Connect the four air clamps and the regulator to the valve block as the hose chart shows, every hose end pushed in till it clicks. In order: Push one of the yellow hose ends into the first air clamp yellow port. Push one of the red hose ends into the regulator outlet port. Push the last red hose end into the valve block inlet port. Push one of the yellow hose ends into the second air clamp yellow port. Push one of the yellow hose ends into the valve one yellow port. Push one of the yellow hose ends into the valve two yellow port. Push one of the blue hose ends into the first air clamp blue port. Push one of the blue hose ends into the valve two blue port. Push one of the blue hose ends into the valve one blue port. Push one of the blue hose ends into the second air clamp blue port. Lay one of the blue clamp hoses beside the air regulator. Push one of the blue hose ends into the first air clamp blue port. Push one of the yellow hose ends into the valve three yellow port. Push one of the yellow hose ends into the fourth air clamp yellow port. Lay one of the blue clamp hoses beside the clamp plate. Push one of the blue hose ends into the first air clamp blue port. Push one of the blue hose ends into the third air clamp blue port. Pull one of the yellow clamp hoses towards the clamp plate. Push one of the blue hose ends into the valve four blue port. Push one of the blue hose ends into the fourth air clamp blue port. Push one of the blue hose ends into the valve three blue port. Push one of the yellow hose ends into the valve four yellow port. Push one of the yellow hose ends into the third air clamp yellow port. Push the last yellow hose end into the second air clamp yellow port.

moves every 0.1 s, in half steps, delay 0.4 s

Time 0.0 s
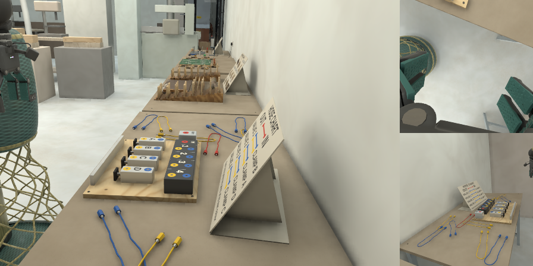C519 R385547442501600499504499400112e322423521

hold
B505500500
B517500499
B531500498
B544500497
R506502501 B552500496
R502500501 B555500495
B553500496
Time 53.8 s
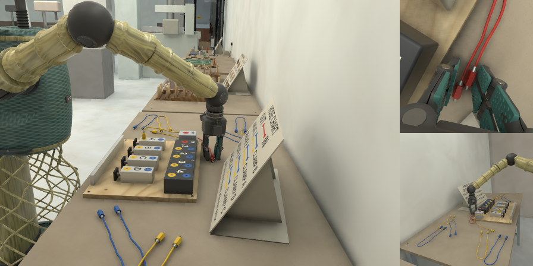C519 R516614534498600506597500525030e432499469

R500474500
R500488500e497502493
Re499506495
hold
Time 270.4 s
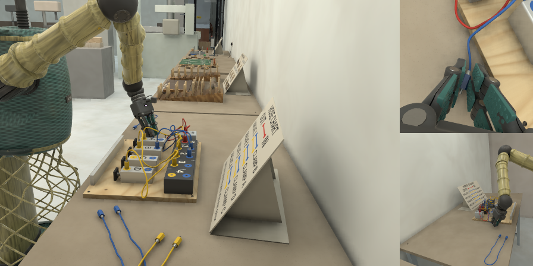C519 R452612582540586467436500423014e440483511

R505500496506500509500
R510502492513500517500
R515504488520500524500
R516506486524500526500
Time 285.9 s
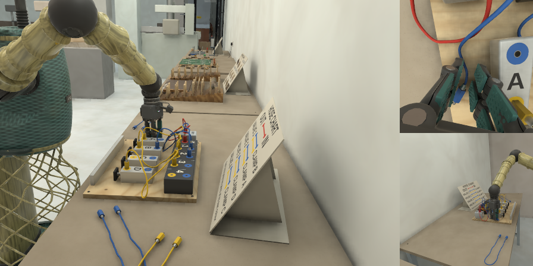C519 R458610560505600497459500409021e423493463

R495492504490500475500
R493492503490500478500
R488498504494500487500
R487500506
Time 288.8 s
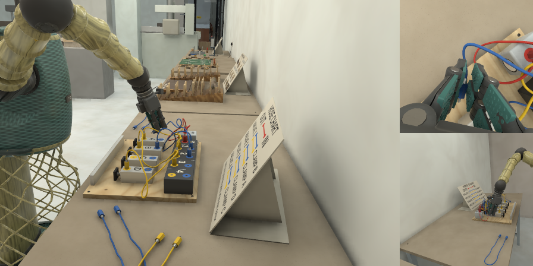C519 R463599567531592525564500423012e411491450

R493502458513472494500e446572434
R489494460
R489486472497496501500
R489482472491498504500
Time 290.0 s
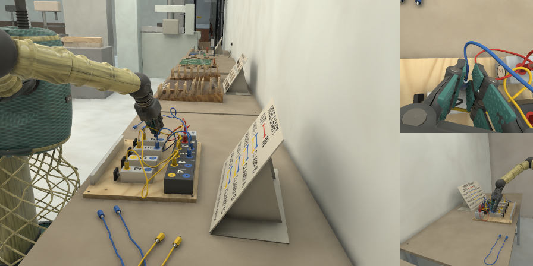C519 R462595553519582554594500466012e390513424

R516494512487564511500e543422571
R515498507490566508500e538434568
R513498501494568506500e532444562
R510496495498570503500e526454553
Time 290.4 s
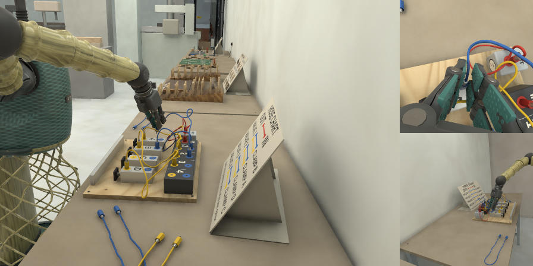C519 R464589555528588539581500441012e395496434

R506496490498572499500e525462548
R504500486500572496500
R505500484500570493500
R503500483499570490500e527470552
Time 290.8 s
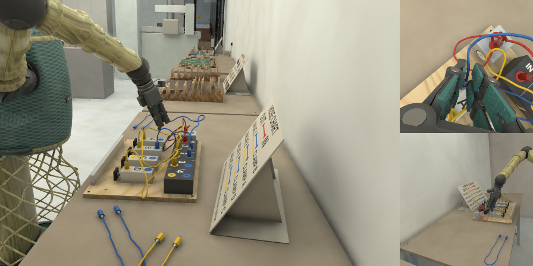C519 R467589555537591517542500409012e402484447

R501500479497570489500e530474554
R500502477496570491500e532474559
R501504475495568490500e531474564
R500504474492566490500e533480565
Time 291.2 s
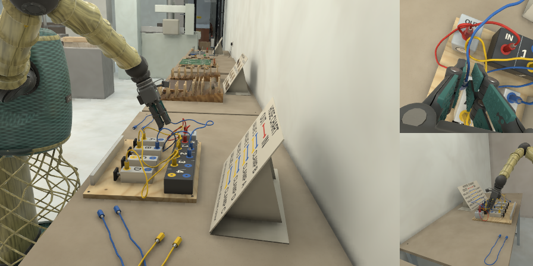C519 R468589552543590499497500400012e406479454

R498502476492560490500e530484558
R500502481494544494500
R500502488495528497500
hold
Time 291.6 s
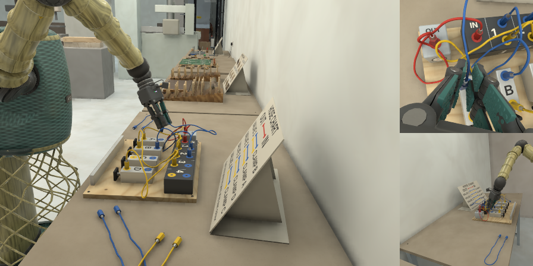C519 R469589547543587474448500414012e412474466

R497500501500504500500
hold
hold
hold
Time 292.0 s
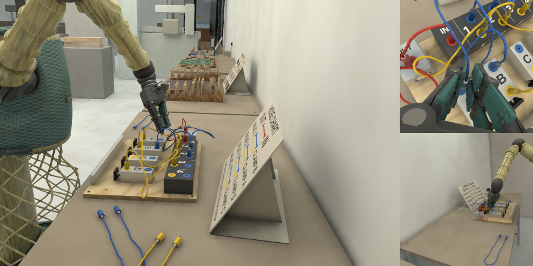C519 R469589543536583457423500436012e417471475

hold
hold
R500500500
hold
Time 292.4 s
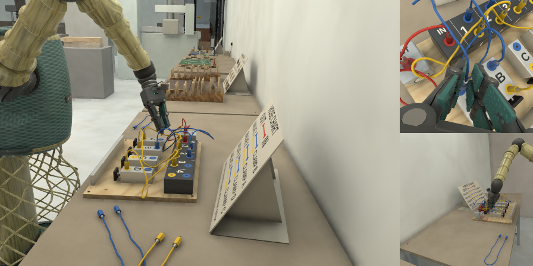C519 R468589543535583456422500438012e417471476

R499500502497500498500
R496504507491500492500
R492506509482500487500
R490508513477500484500
R490510513479500485500e531492573
R492514509486500489500
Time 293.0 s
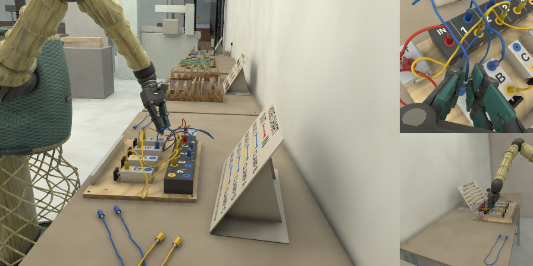C519 R468590543536582455422500438012e417471477

R496514502493500493500
R497512501
R499514502
R500518500503500502500
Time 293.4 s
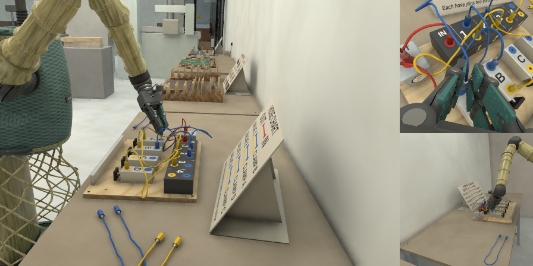C519 R466592545544570444422500438012e423468491

R501522498506500506500
R501526498507500507500
R501526498503500502500
R499520502494500494500
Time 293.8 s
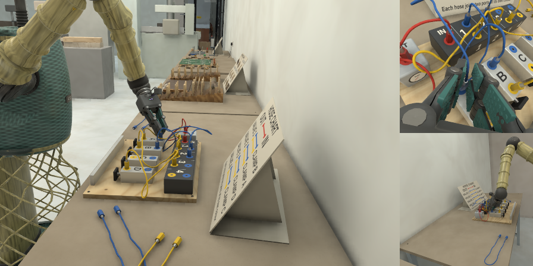C519 R466594545546567442422500438012e425469496

R498516503490500494500
R500510500497500501500e509508505
R501502498506500506500
R502498497509500505500
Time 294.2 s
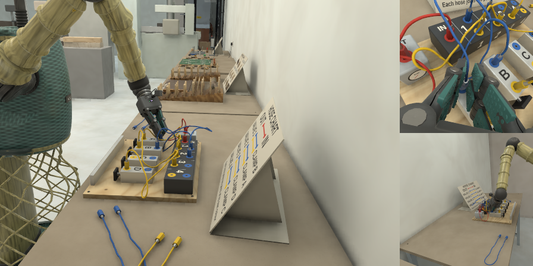C519 R466596545546568443422501438012e426470495

R501496498
hold
R500496500
hold
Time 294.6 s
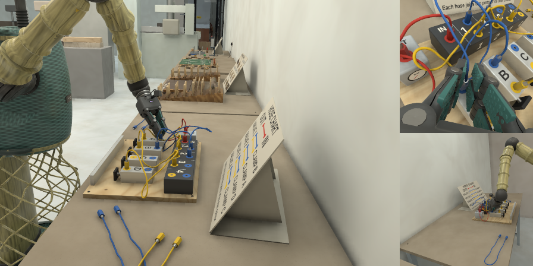C519 R466596546546567442422500438012e427470498

R500496500500500500500
hold
hold
R500494500
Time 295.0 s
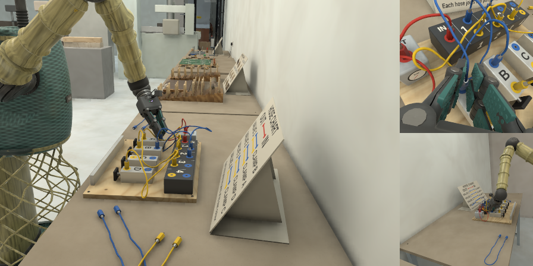C519 R466596545546568443422500438012e427470496

R500492500
hold
hold
hold
R500502500
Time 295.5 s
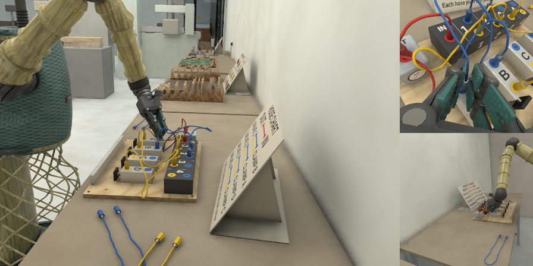C519 R466596545545568443422500438012e426470496

R500510500500500500500
R501516498503500502500
R503522499504500505500
R501520498502500501500
R500520500498500499500
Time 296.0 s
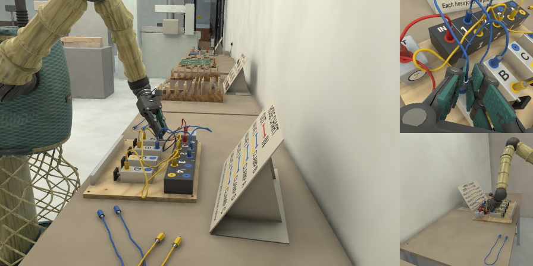C519 R466596545545568443422500438012e427470496

R499520502495500497500
R499520502495500497500e517514522
R499520502496500495500e516514519
R498520503496500495500e518512525
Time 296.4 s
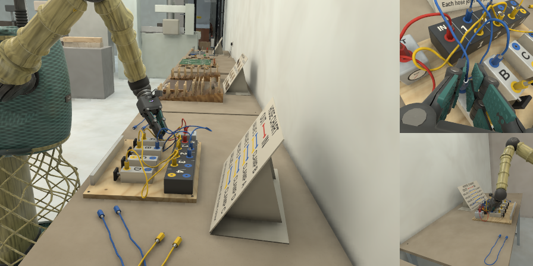C519 R466596545545568443422500438012e427470496

R498520503493500496500e517510529
R498518503495500497500
R499512502502500504500
R501504498511498509500
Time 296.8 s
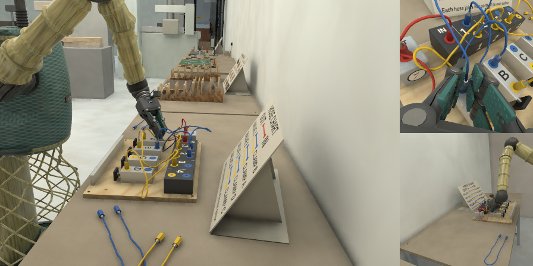C519 R466596546548563439422500438012e429470502

R502498497513498510500
R501494498510500506500
hold
hold
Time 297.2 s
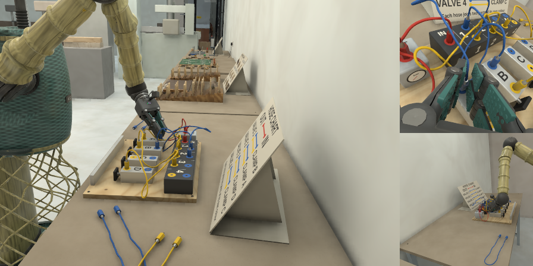C519 R466596546550558436421500438012e430470506

R500506504
R498516503
R498520503
hold
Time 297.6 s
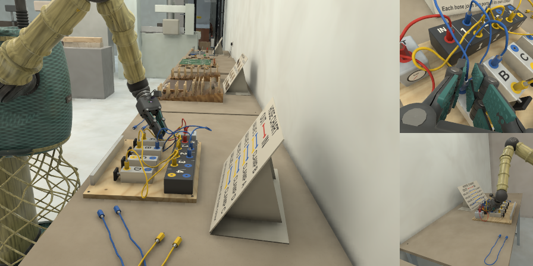C519 R466596546547565441422500438012e427470499

R500512500
R500506500504500505513
R500504500
Re503506488
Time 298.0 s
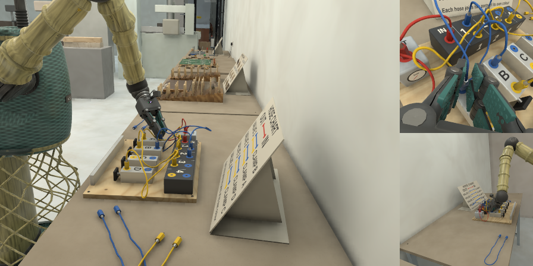C519 R466596546548563439422500438012e428470502

hold
R499498502500500500505
R492488509
R483472520
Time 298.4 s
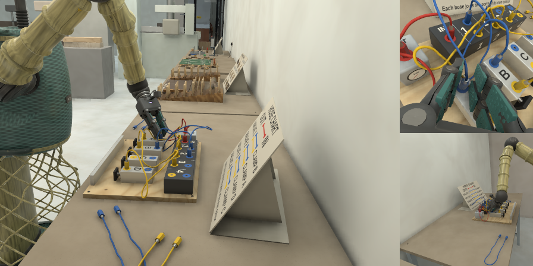C519 R466597546547565440422500438025e428470501

R471454536503498502500
R464440548509496508500e465466488
R468428541521490520500e436458440
R478418529533484530500e400442411
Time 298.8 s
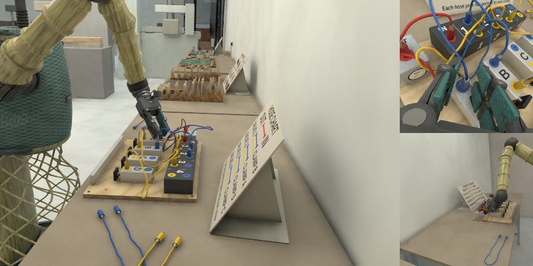C519 R465596547547565440422500438030e428470500

R481408524542480539500e379438403
R481400531545474546500e388462396
R478396547541470548500e428506395
R471398559537470546500e473536411
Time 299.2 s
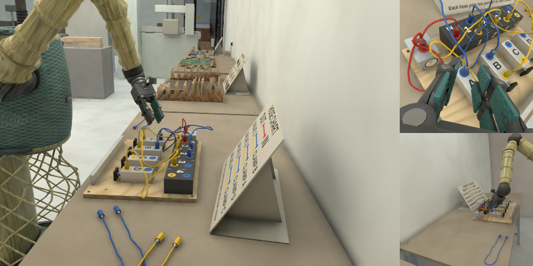C519 R458582556543575450425499433030e413458492

R465408565529470541500e500536446
R460416569521470534500e513524480
R467440557513474524500e518516494
R482466533507478516500
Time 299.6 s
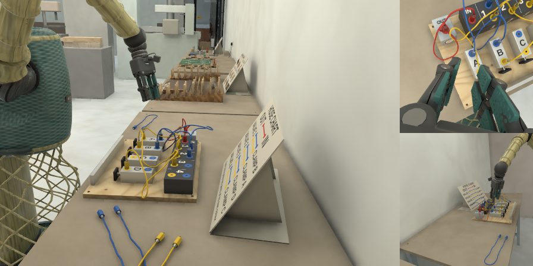C519 R454562563525594479438499422030e398454476

R494488513504486509500
hold
R499500502502500501500
hold
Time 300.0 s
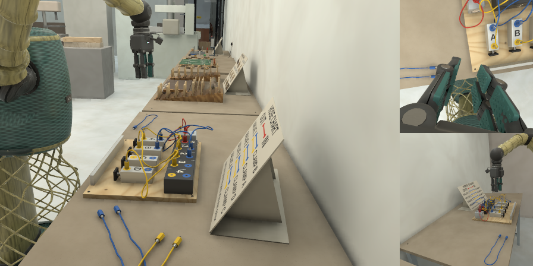C519 R446545576504600498456500410030e399459469

hold
hold
hold
R499502502
